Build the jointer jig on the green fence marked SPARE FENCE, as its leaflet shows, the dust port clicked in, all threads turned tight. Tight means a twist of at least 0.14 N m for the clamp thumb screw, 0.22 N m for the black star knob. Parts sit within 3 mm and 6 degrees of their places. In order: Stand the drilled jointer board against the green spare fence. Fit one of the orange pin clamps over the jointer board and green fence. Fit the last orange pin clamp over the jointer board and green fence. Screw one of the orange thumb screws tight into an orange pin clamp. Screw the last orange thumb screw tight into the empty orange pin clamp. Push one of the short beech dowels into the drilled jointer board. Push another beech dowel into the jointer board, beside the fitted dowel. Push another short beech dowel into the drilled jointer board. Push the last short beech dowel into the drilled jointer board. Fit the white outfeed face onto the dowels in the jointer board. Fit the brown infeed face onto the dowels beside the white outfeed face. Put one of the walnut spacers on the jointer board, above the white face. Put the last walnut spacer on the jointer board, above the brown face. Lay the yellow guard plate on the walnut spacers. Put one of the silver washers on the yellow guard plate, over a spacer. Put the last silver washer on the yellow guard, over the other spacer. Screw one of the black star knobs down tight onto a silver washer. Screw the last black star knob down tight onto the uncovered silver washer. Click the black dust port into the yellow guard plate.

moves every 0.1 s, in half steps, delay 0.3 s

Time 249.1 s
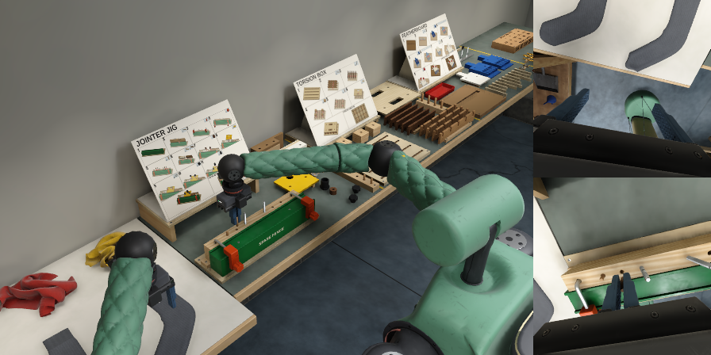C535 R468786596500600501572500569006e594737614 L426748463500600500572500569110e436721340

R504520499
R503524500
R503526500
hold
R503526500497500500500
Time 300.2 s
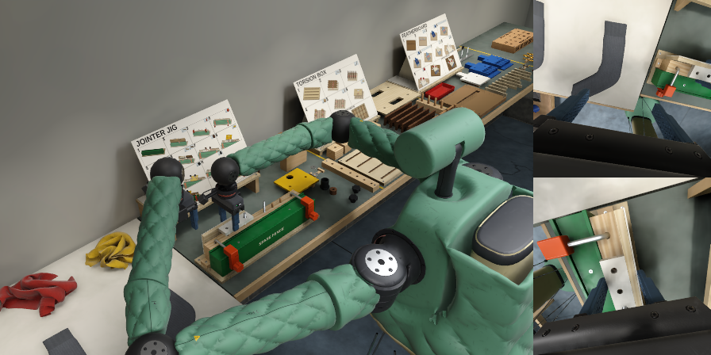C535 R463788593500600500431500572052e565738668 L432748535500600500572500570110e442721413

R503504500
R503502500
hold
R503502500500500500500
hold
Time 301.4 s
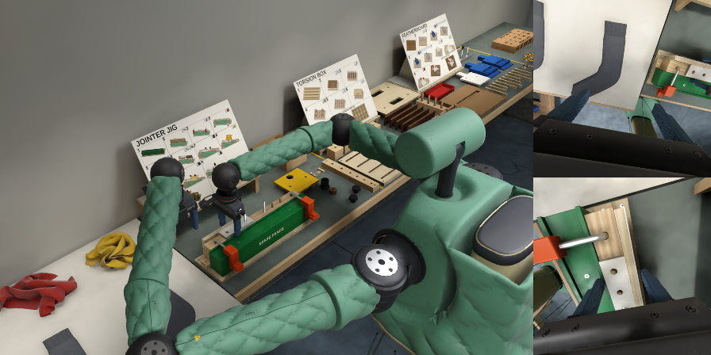C535 R463792593500600500431500572065e565739668 L432748535500600500572500570110e442721413

R504490501
R506478503500500500504
R508460511
R514446523e507472507
R523434537
R531426551
R538434569
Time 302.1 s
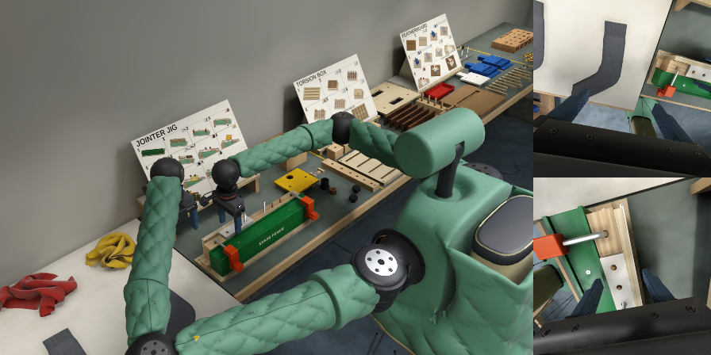C535 R464786595500600500431500572069e567735669 L432748535500600500572500570110e442721413

R545450582
R551468593e564492538
R554486599e569498538
R557500605e574506537
R558510606e578516535
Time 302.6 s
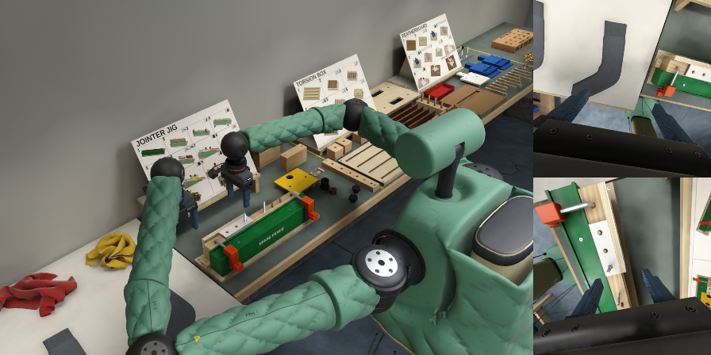C535 R473770613500600500431500572069e583729680 L432748535500600500572500570110e442721413

R558512609e576514531
R558512609e576514528
R558512606e575514524
R557512608e575510521
R555512612
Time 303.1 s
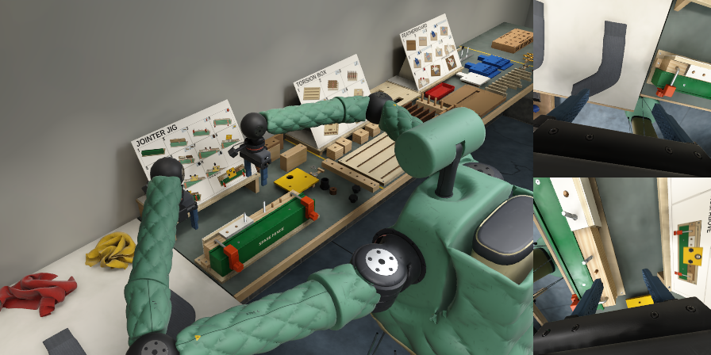C535 R488772643500600500431500572069e608730690 L432748535500600500572500570110e443721413

R548512613
R535512612
R524512615e527510504
R508514616e510504501
R496514617e489504497 Le493508513
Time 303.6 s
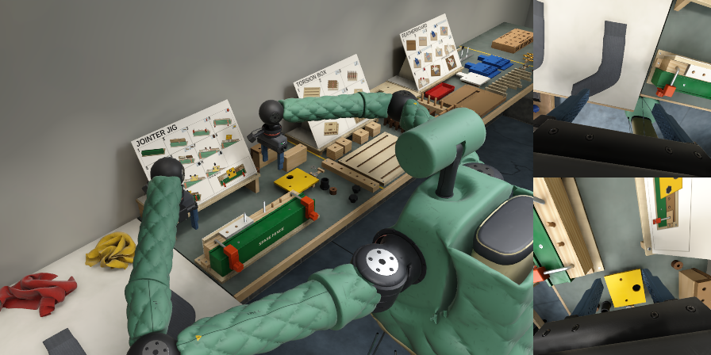C535 R502776673500600500431500572069e627733695 L433747535500600500572500570110e443722413

R487512623e473506496
R482508620 Le494494511
R482512615
R484510609
R487510595
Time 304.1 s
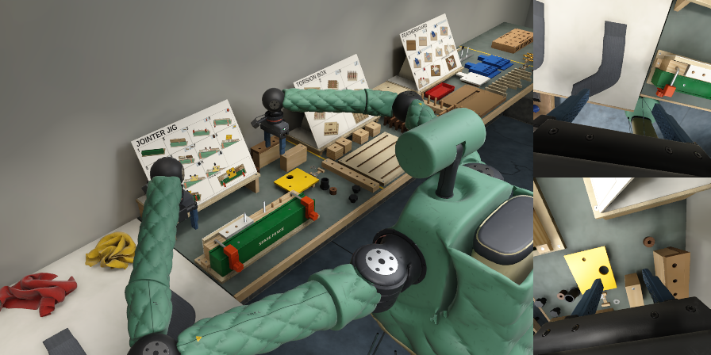C535 R501781706501600499431501572069e627733695 L432748535500600500572500570110e443722413

R487506572
R490504552
R496502533
R499498516
hold
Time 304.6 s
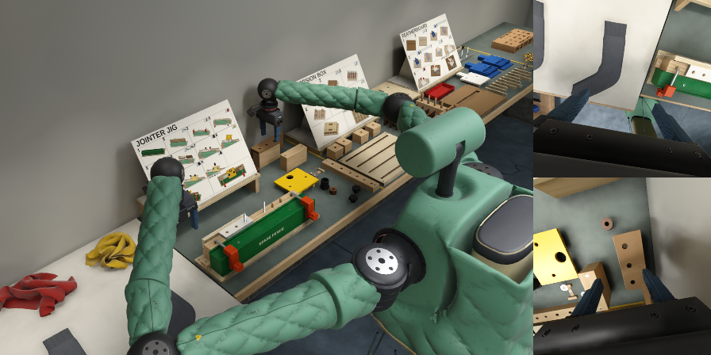C535 R497784731501600499431501572069e618734693 L432748535500600500572500570110e443722412

hold
hold
hold
hold
hold
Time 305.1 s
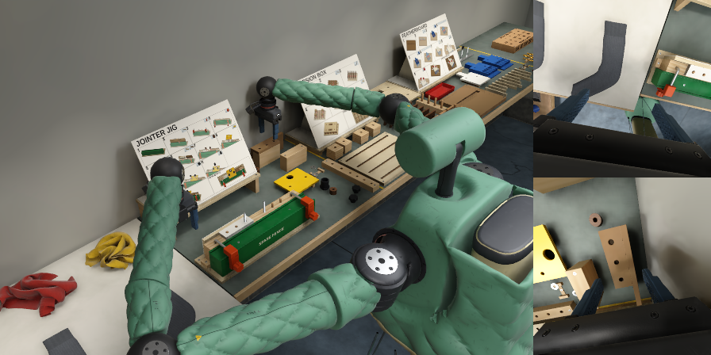C535 R496784734500600500431500572069e617734693 L432748535500600500572500570110e443722412

hold
R504498499
hold
hold
hold
R501498499
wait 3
R503504500
R503512500501500501500
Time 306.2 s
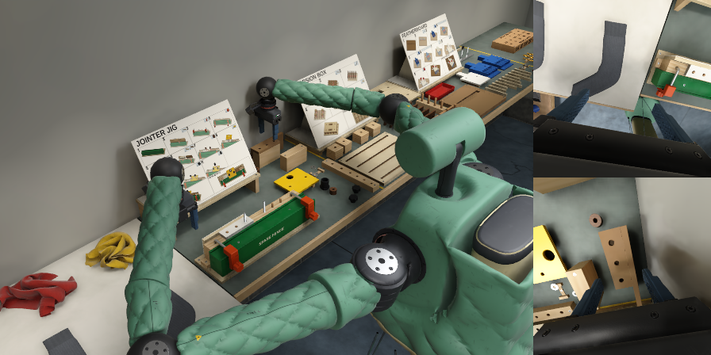C535 R496784734500600500431500572069e617734693 L432748535500600500572500570110e443722412

R503520500
R503524500
R501528501
R501526501e482516493
R503518500e480510494
R504510499e483508494
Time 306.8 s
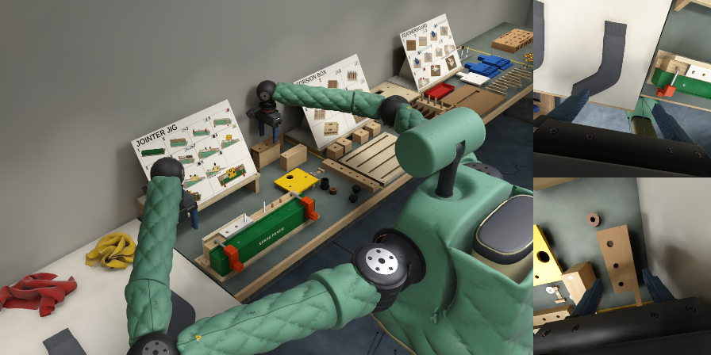C535 R496790734500600501431500572069e617737693 L432748535500600500572500570110e443722412

R504504499
R503500500
R503498500499500501467
hold
hold
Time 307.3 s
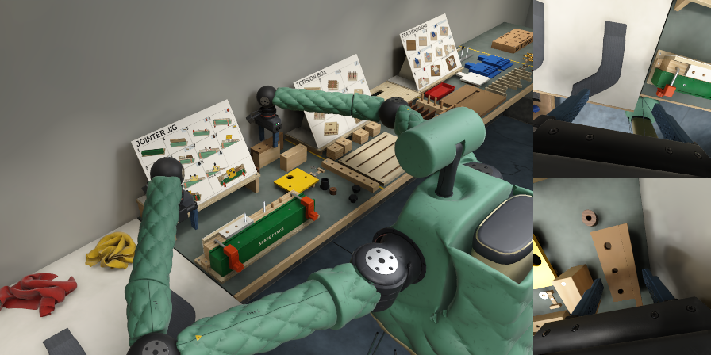C535 R496794734500600501431499572069e617738693 L432748535500600500572500570110e443722412

hold
hold
hold
R503488500
R503478500
R503462500
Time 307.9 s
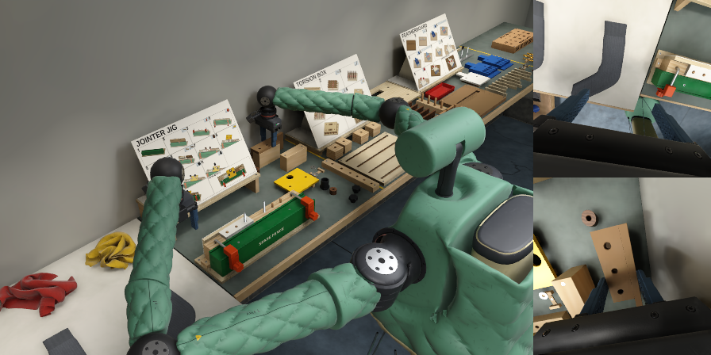C535 R496794734499600500431500572050e617738693 L432748535500600500572500570110e443722412

R504448499
R504430499
R501418499e476466496
R503412497e472460494
R504416493e475466494
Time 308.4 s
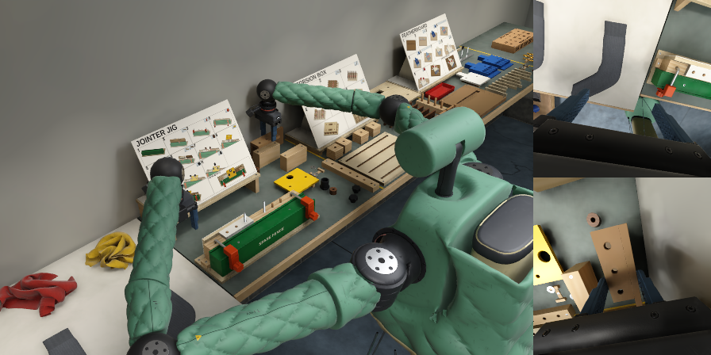C535 R496783734499600500431499572050e617734693 L432748535500600500572500570110e443722412

R508426480
R513442465
R520456443
R527476425
R531490404e531504506
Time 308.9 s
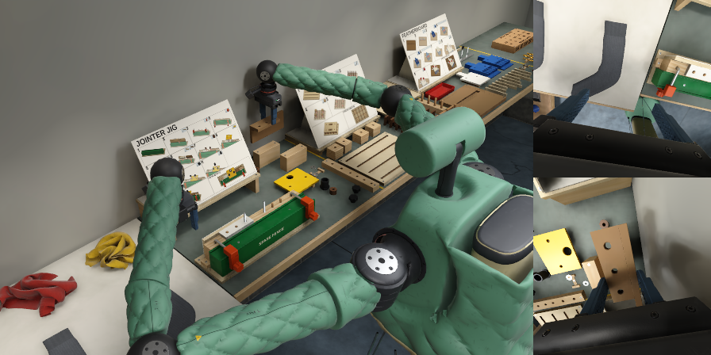C535 R497763730499600500431499572050e619725693 L432748535500600500572500570110e443722412

R534502387e534506506
R533508377
R530510377
R521512377
R514512376e487510499
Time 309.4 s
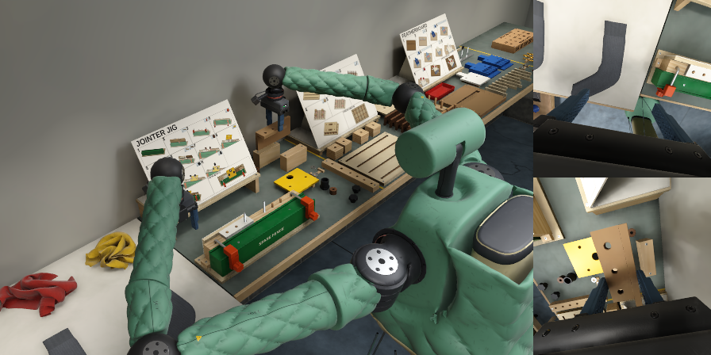C535 R504762703499600501431499572050e631725695 L432747535500600500572500570110e443722412

R504512374e475506497 Le494496511
R497512373e465508496
R489510376
R487512374
R486510376
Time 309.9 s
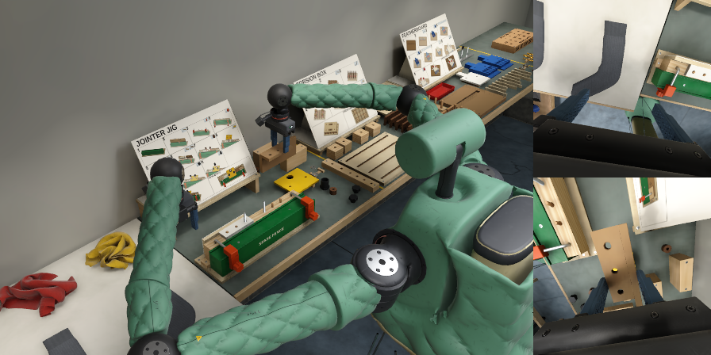C535 R507765670499600501431499572050e630727695 L432747535500600500572500570110e443721413

R486510387e435504486
R489508401
R493504422
R497502443
R500500466
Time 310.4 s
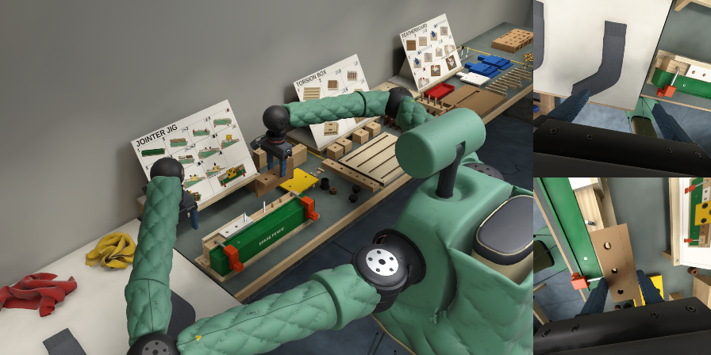C535 R502769639499600500431499572050e616728693 L432748535500600500572500570110e443722413

R501498484500500500500
hold
hold
hold
hold
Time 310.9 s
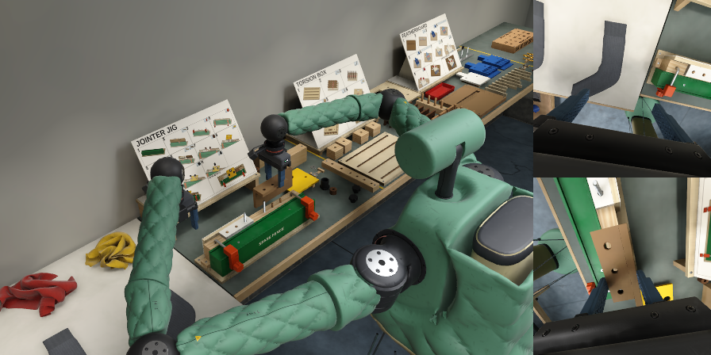C535 R501770630500600500431500572050e611728691 L432748535500600500572500570110e443722413

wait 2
R501500499
R500504500
R499510501
R499514501
R501520499
R504524499
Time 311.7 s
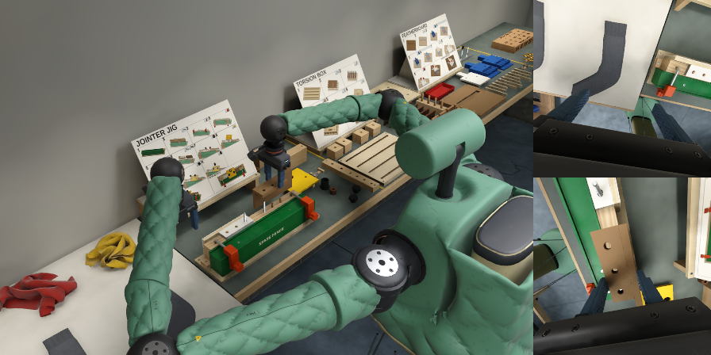C535 R501771630500600500431500572050e611729691 L432748535500600500572500570110e443722413

R506526497
R506524497
R504518499
R503510500
R503504500
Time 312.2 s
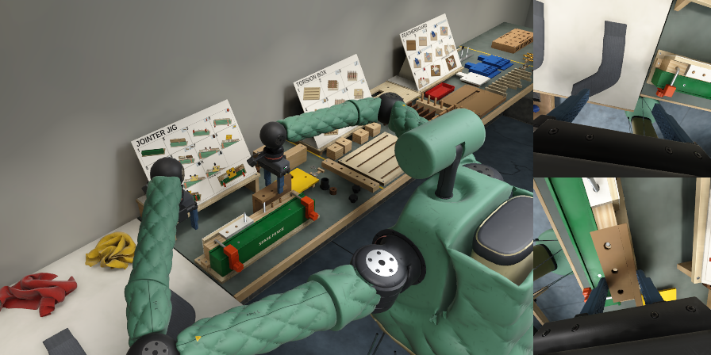C535 R501778630500600500431500572050e611734691 L432748535500600500572500570110e443722413

hold
hold
hold
R503500500
R503506500
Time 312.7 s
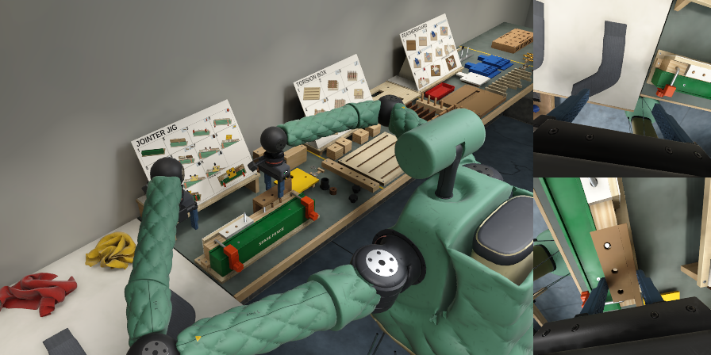C535 R501781630500600500431500572050e611735691 L432748535500600500572500570110e443722413

R503514500
R503518500
R503520500
R503522500e496512499
R504522499e490508496
R504518499
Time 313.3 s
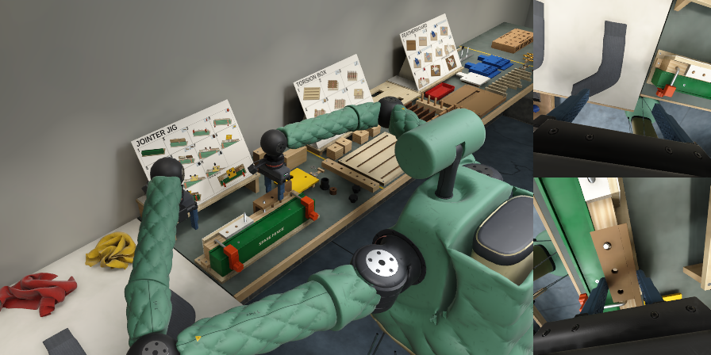C535 R501785630500600500431500572050e611737691 L432748535500600500572500570110e443722413

R503512500
R503508500
R501504499
R501502499
hold
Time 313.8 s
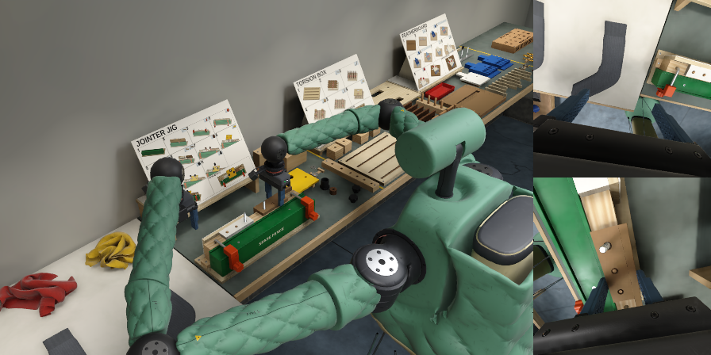C535 R501791630500600500431500572050e612739691 L432748535500600500572500570110e443722413

R503500500
hold
hold
R503502500499500499513
hold
R503502500500500500500
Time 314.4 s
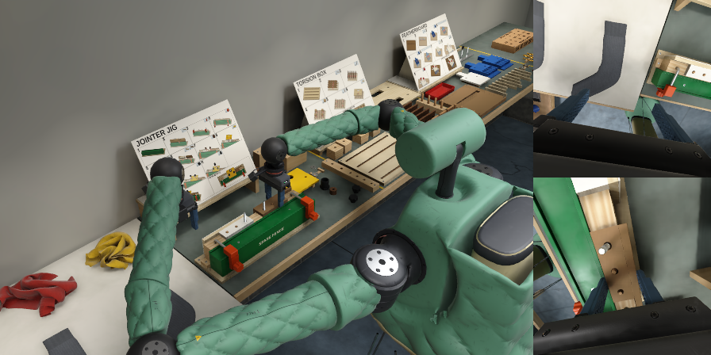C535 R501791629499600500431499572050e611739691 L432748535500600500572500570110e443722413

hold
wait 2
R503488500
R504478501
R510468504500506500500
R520462511500514500483
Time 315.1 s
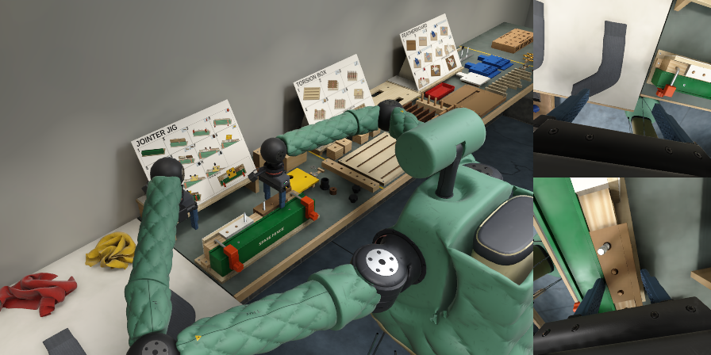C535 R501791629500600500431500572063e611739691 L432748535500600500572500570110e443722413

R537462523500524500500
R554466537500536500500
R572480550500552500500
R586494561500564500500e596496517
R599510568500572500500
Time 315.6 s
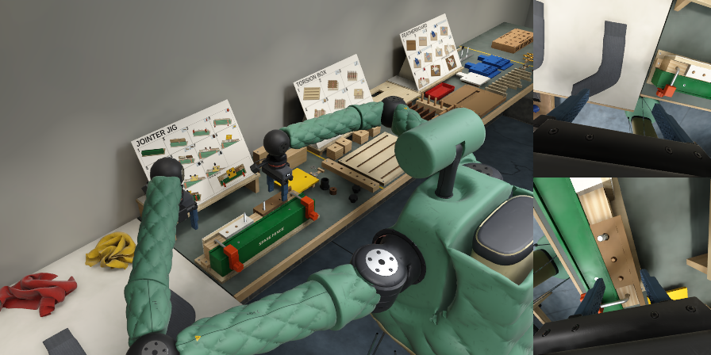C535 R506783633500600500442500581046e620736693 L432748535500600500572500570110e443722413

R602522571500576500500
R602534571500580500500
R599540568500578500500e615518496
R598548567500576500500e612516490
R590548562500572500500
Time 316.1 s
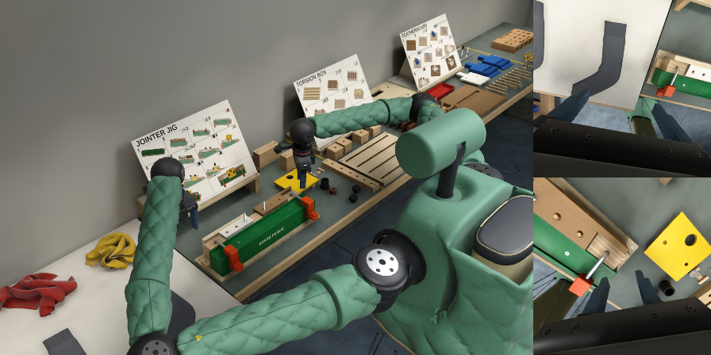C535 R531785651500600500503500600046e652737696 L433747535500600500572500570110e443722413

R575544550499560499500 L503498500
R558534541500548500500
R540524528500532500500
R525514517500518500500
R513506507501508499500
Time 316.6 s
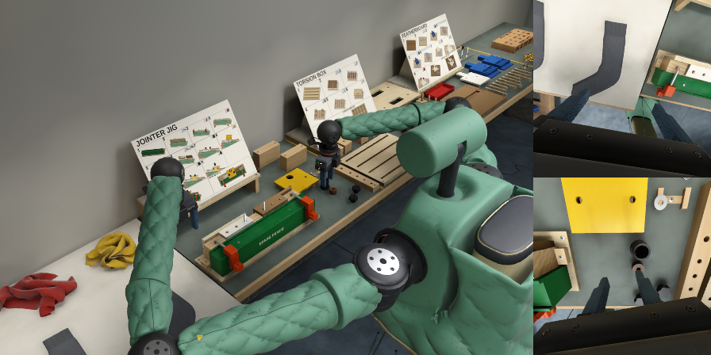C535 R554798667500600500563500578046e679741693 L433748535500600500572500570110e443722413

hold
R501498499500500500500
hold
hold
hold
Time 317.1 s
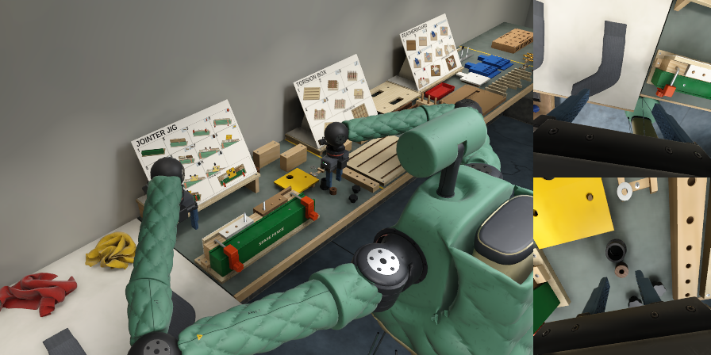C535 R558801670500600500572499569046e682742692 L432748535500600500572500570110e443722413

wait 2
R501504499
R501512499
R501522501
R501528501
R503528500
R503526500e493508501
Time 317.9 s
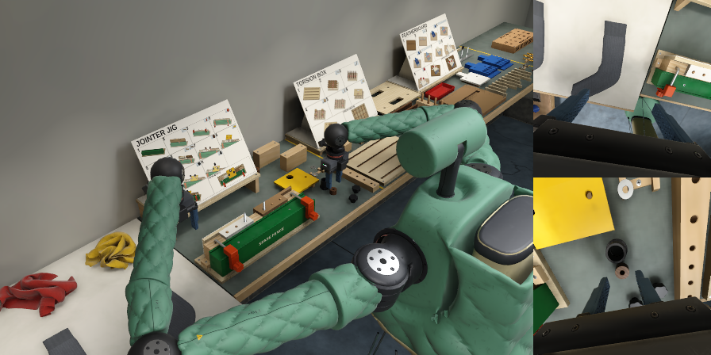C535 R558803670500600500572499569046e682743692 L432748535500600500572500570110e443722413

R503520500e493506501
R501512499e494502503
Re492502503
hold
hold
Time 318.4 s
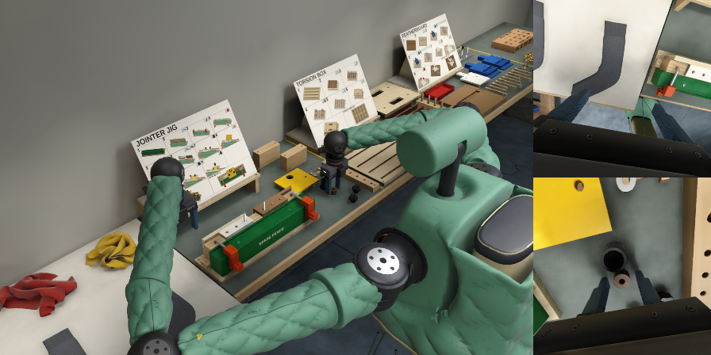C535 R558811670500600500572500569046e682745692 L432748535500600500572500570110e443721413

R503498500499500501467
hold
hold
hold
hold
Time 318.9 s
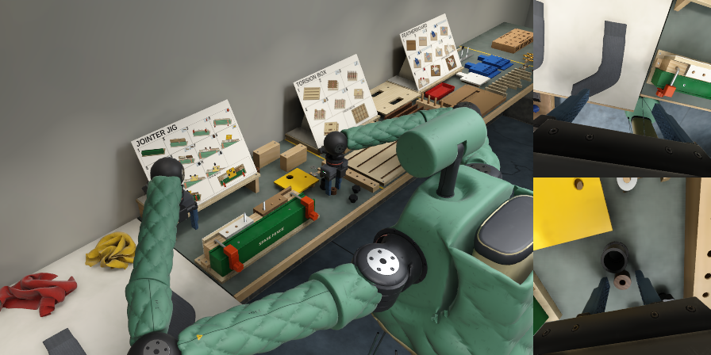C535 R558811670500600500572500569040e682745692 L432748535500600500572500570110e443722413

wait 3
R503490500
R503478500
R501462499
R501448499
R501434499
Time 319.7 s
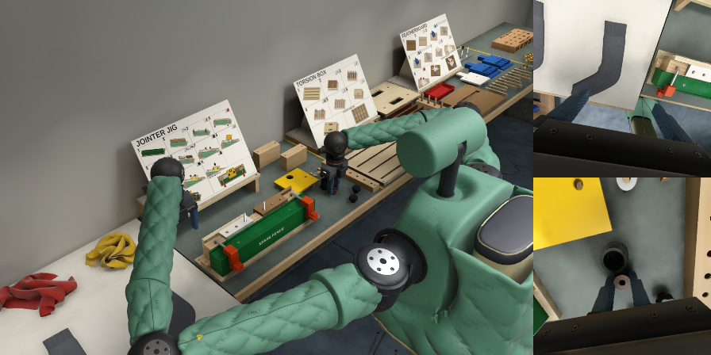C535 R558810670500600500572500569026e682744692 L432748535500600500572500570110e443722413

R500424497
R489422489
R475430477e452476511
R458442463e436480516
R442454450e411486516
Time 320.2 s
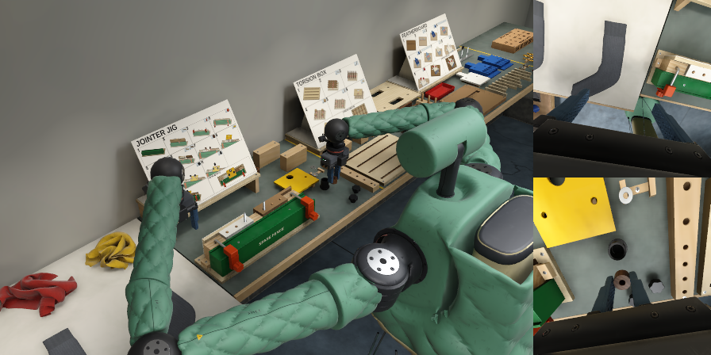C535 R557793670499600500572500569026e681739692 L433748535500600500572500570110e443722413

R425466436e388494515
R411474425e371496513
R407482421e368500507
R405480419e361496500 Le494498511
R405482417e359496491
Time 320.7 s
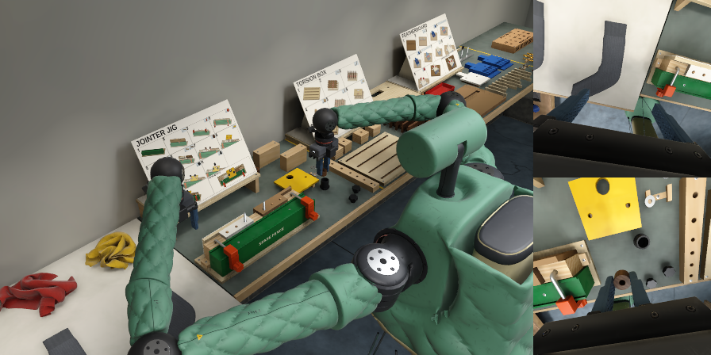C535 R541781657500600500572500569026e657735696 L432748535500600500572500570110e443722413

R405484419e363500484 Le494504511
R402480419e361492477
R402486417
R402484417
R404488418
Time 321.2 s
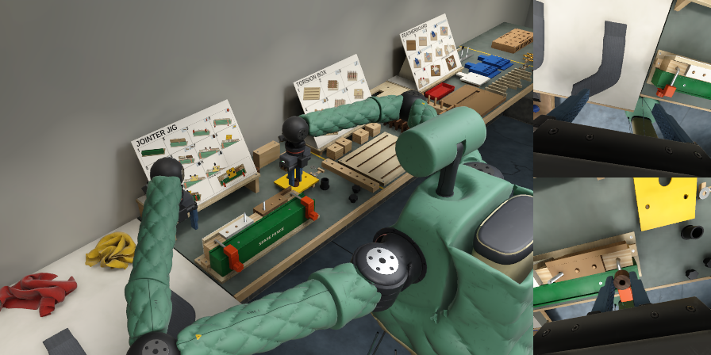C535 R514776635500600500572500569026e621732694 L432748535500600500572500570110e443722413

R411494422
R417496428e391498450
R429498438
R446500452
R466502469
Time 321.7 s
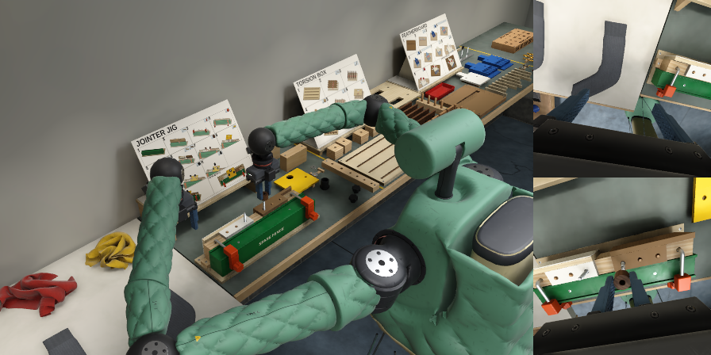C535 R487774612500600500572500569026e588731682 L432748535500600500572500570110e443722413

R479500482
R492500492
hold
hold
hold
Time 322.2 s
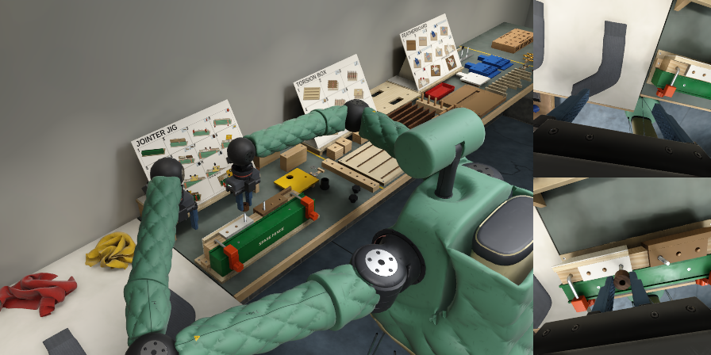C535 R475775602500600500572500569026e577731676 L432748535500600500572500570110e442721413

hold
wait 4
R504496501
hold
hold
hold
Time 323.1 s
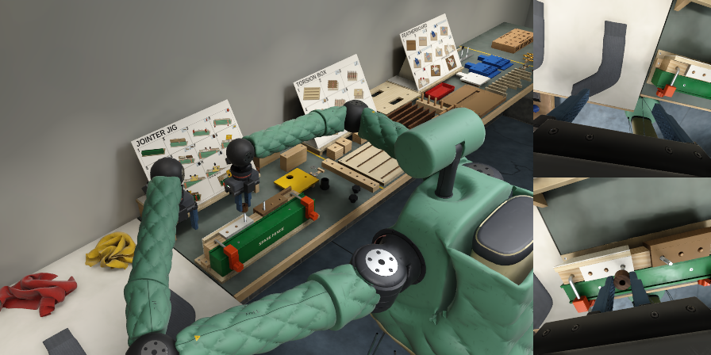C535 R475775602500600500572500569026e577731676 L432748535500600500572500570110e442721413

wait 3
R503500500
R503504500
R504510501
R504514501501500499500
R503514500
R503514500
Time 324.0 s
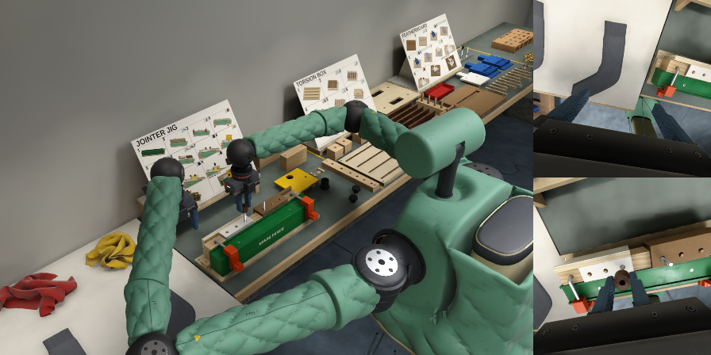C535 R475777603500600500572500569026e578732676 L432748535500600500572500570110e442721413

R503512500
R503508500
hold
hold
hold
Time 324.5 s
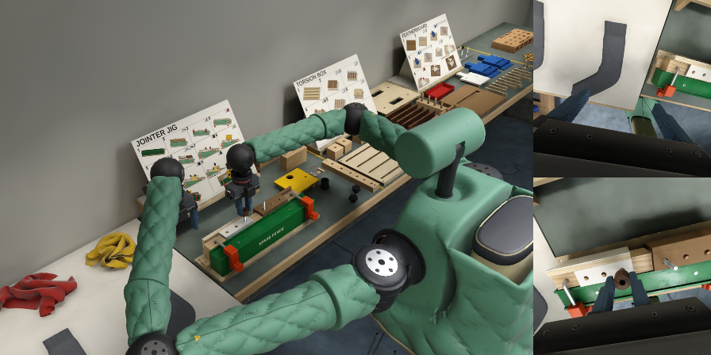C535 R475780603500600500572499569026e577734676 L432748535500600500572500570110e442721413

R503502500
R503508500
R503516500
R503518500
R503518500e493508496
R503516500
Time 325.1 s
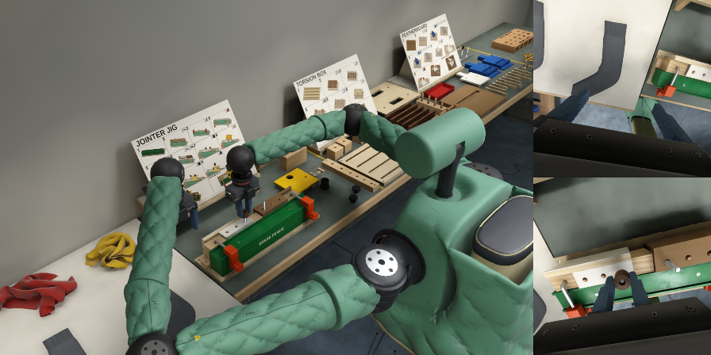C535 R475783603501600500572499569026e577735676 L432748535500600500572500570110e442721413

R503512500
R503506500
hold
hold
hold
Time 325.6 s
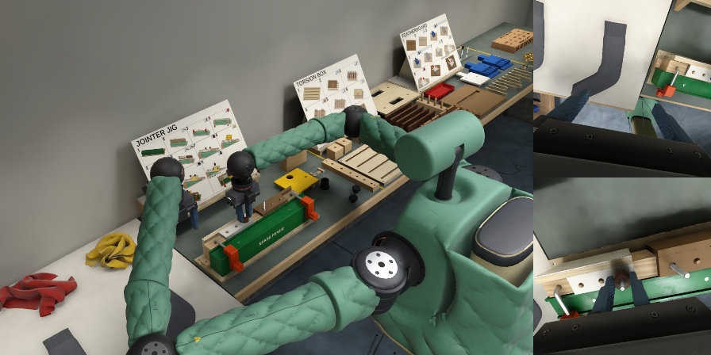C535 R475787603500600500572499569026e577737676 L432748535500600500572500570110e442722413

hold
R503500500501500501513
hold
hold
R503496500
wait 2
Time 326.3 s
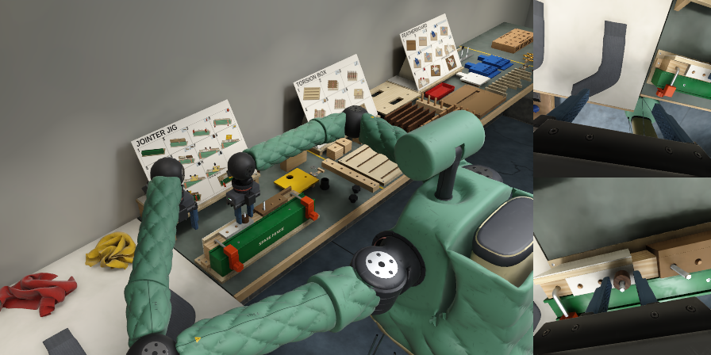C535 R475788603500600501572499569039e578737676 L432748535500600500572500570110e442723413

hold
R503488500
R503478500
R503464500
R504454501
R508448511500502500500
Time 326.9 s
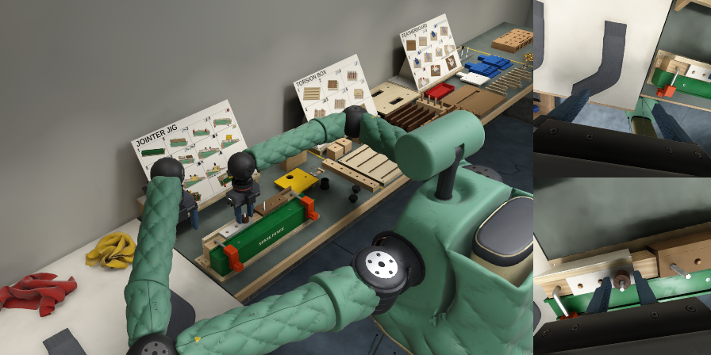C535 R475786603500600501572499569039e578736676 L432748535500600500572500570110e442723413

R513448524500502500506
R521460544500502500500
R528476562500504500500e538490521
R537496582499506501500
R542510596499508501500
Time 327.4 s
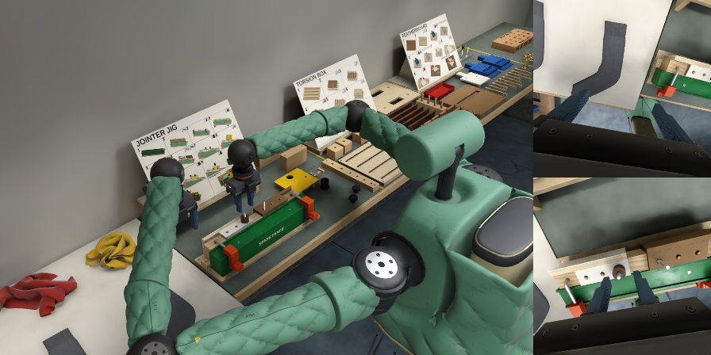C535 R477774606500600501573499569045e581730679 L432748535500600500572500570110e442722413

R545520605500508500500
R548522608501506499500e572516530
R548524608500506500500e571512526
R547524609500508500500
R549526609500508500500
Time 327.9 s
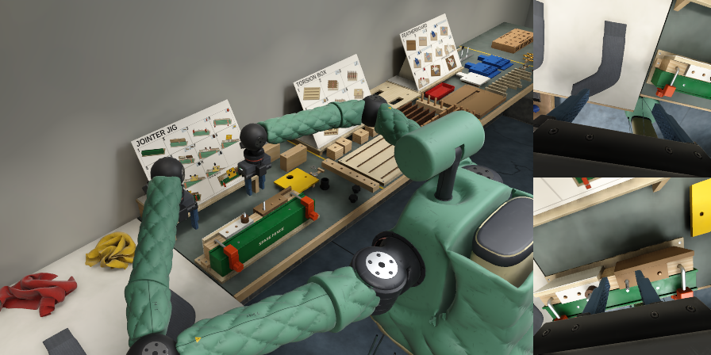C535 R487777631500600500577500564045e602732688 L433748535500600500572500570110e442723413

R548526613500508500500
R541526612500508500500
R528526607501508499500e538514507
R510526606501508499500e517508503
R490524600501506501500e493510499
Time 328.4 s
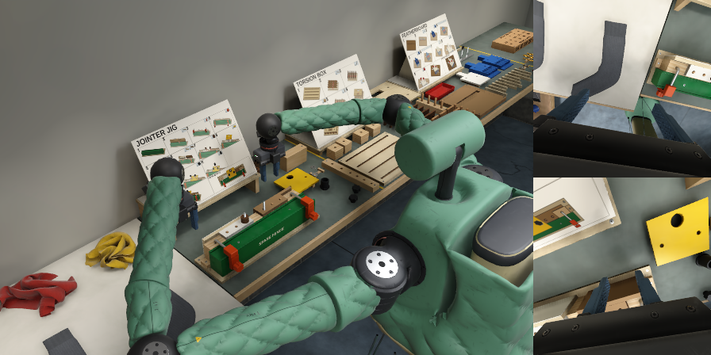C535 R499784662500600500581500558045e623737694 L432748535500600500572500570110e443723413

R466524599501506501500e465516493
R449522596501508501500e443512489
R442526586501508501500e428512484
R445528575503506500500
R452524559503504500500
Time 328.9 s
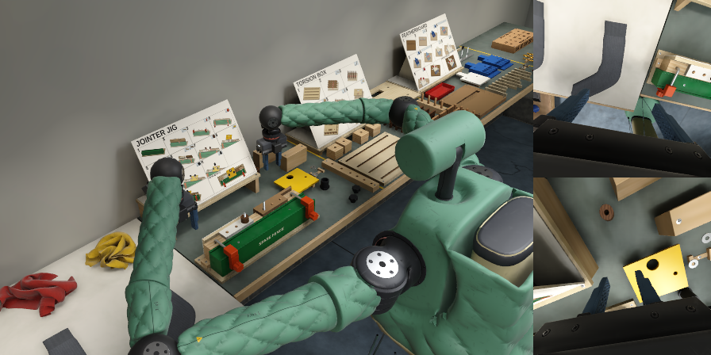C535 R496792690500600500585500553045e622739694 L432747535500600500572500570110e443723413

R465524544501504501500
R480516525
R490512513
hold
hold
